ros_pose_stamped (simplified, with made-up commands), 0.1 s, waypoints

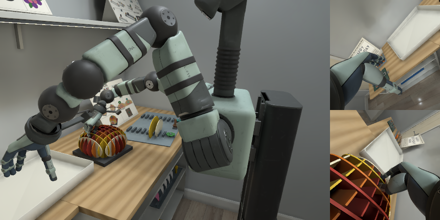R 647 -199 122, 15 -4 -99, 26 97 0, 6, tips 13 28 104, 13 54 106, 5 37 56, -8 35 50. L 440 350 298, 0 0 -100, -100 0 0, 81, tips 13 10 103, 18 -89 104, 3 -89 105, -11 -90 102. Base. Camera 50 712 607, 24 -92 -31, -96 -27 4
right_pose: {position: {x: 0.6475, y: -0.1989, z: 0.1223}, orientation: {x: 0.130, y: 0.989, z: -0.009, w: 0.077}}
right_gripper: {position: 0.0056}
right_thumb: {thumb_x: 0.0129, thumb_y: 0.0277, thumb_z: 0.1036}
right_index: {index_x: 0.0126, index_y: 0.0544, index_z: 0.1057}
right_middle: {middle_x: 0.0055, middle_y: 0.0372, middle_z: 0.0563}
right_ring: {ring_x: -0.0083, ring_y: 0.0349, ring_z: 0.0503}
left_pose: {position: {x: 0.4397, y: 0.3504, z: 0.2978}, orientation: {x: 0.707, y: -0.707, z: 0.000, w: 0.001}}
left_gripper: {position: 0.0806}
left_thumb: {thumb_x: 0.0126, thumb_y: 0.0103, thumb_z: 0.1033}
left_index: {index_x: 0.0177, index_y: -0.0890, index_z: 0.1043}
left_middle: {middle_x: 0.0034, middle_y: -0.0895, middle_z: 0.1053}
left_ring: {ring_x: -0.0105, ring_y: -0.0901, ring_z: 0.1021}
base: {forward: 0.0000, left: 0.0000, turn_left: 0.000}

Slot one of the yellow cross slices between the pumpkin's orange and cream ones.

right_pose: {position: {x: 0.6468, y: -0.2003, z: 0.1265}, orientation: {x: 0.135, y: 0.988, z: -0.010, w: 0.077}}
right_gripper: {position: 0.0084}
right_thumb: {thumb_x: 0.0128, thumb_y: 0.0239, thumb_z: 0.1040}
right_index: {index_x: 0.0126, index_y: 0.0517, index_z: 0.1053}
right_middle: {middle_x: 0.0055, middle_y: 0.0372, middle_z: 0.0588}
right_ring: {ring_x: -0.0083, ring_y: 0.0339, ring_z: 0.0547}
left_pose: {position: {x: 0.4394, y: 0.3503, z: 0.2980}, orientation: {x: 0.707, y: -0.707, z: 0.000, w: 0.001}}
base: {forward: 0.0001, left: 0.0006, turn_left: 0.000}
